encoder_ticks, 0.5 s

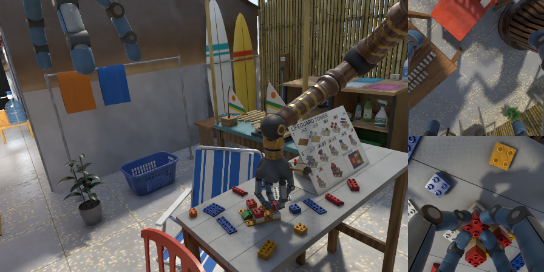R joints 45 63 -126 109 50 -70 15, 478 -125 66, -1 0 -100, 43 90 -1, 25, tips 0 -22 178, 22 -1 178, 0 23 178, -23 0 178. L joints -27 107 70 135 -116 -92 -21, 368 478 633, 0 0 -100, 0 -100 0, 195, tips 0 110 179, 110 0 179, 0 -110 179, -110 0 179. Torso joints 585. Base. Camera -65 572 642, 75 -57 -33, -63 -77 -10
2561,2762,619,3286,2621,1249,2224,25,0,-22,178,22,-1,178,0,23,178,-23,0,178,1740,3261,2839,3583,731,998,1805,195,0,110,179,110,0,179,0,-110,179,-110,0,179,585,0,0,2048

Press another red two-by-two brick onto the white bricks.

2558,2757,617,3277,2617,1253,2222,10,0,-7,170,-1,0,164,1,-1,165,0,0,166,1740,3261,2839,3583,731,998,1805,195,0,110,179,110,0,179,0,-110,179,-110,0,179,585,0,0,2048
